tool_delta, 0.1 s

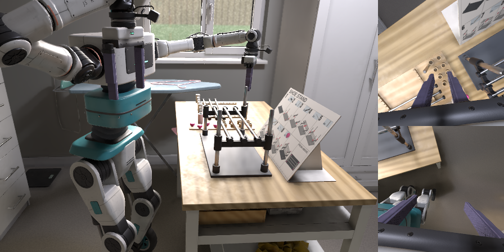R -170 187 755, 0 100 0, -34 0 -94, 128. L 314 327 1395, 0 100 0, -34 0 -94, 36. Base. Camera 553, 1 36 93, 100 -2 0

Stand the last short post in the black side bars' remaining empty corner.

R500500501 L498465534501500500500 B500500500
